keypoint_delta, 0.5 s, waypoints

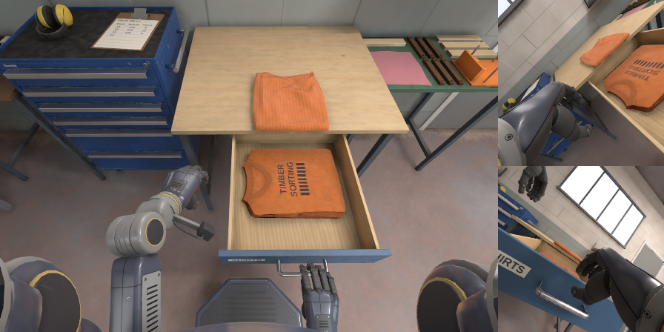R 146 659 80, 0 63 78, -1 -78 63, 29, tips 15 25 124, 22 69 126, 4 69 125, -13 69 122, -28 71 109. L -130 540 267, 6 96 27, -22 28 -94, 46, tips 15 -16 124, 21 -77 125, 4 -77 125, -13 -78 121, -28 -80 110. Base. Head 0 57. Camera 775, 0 84 54, 100 0 0

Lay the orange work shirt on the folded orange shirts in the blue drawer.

R499453537502519479502512496t500495500i499505500m500504500r500505500l500505500 L500500500501498504499501496t500500500i500500500m500499500r500501500l500500500 B500500500 E500499
